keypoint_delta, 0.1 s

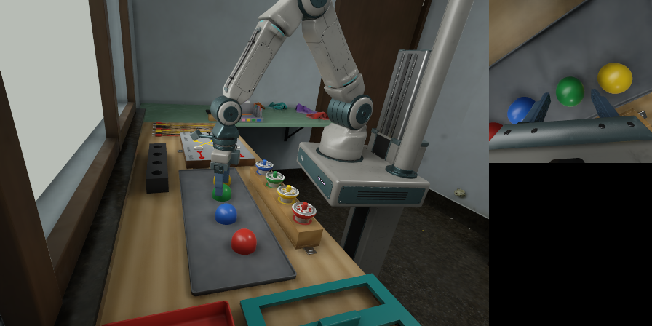R -37 364 688, 0 100 1, 16 -1 99, 75. Camera 408, 3 39 92, 100 -8 0

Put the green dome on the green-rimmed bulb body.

R500520500500500500500500500
